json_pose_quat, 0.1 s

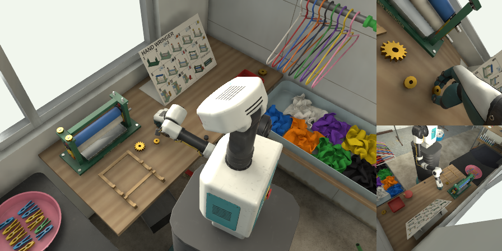R 448 -344 17, -4 -17 -98, 97 -25 0, 22, tips 16 26 125, 24 64 126, 6 64 126, -10 40 66, -22 40 59. Base. Camera -99 468 1255, 29 -55 -78, -89 -46 0
{"arm": {"position": [0.448, -0.344, 0.017], "rotation": [0.053, 0.786, 0.612, -0.069], "gripper": 0.022, "thumb": [0.016, 0.026, 0.125], "index": [0.024, 0.064, 0.126], "middle": [0.006, 0.064, 0.126], "ring": [-0.010, 0.040, 0.066], "little": [-0.022, 0.040, 0.059]}, "base": [0.000, 0.000, 0.000]}

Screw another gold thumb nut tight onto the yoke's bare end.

{"arm": {"gripper": 0.004, "thumb": [0.018, 0.053, 0.116], "index": [0.022, 0.052, 0.122], "middle": [0.005, 0.051, 0.120], "ring": [-0.010, 0.040, 0.063], "little": [-0.021, 0.040, 0.056]}}
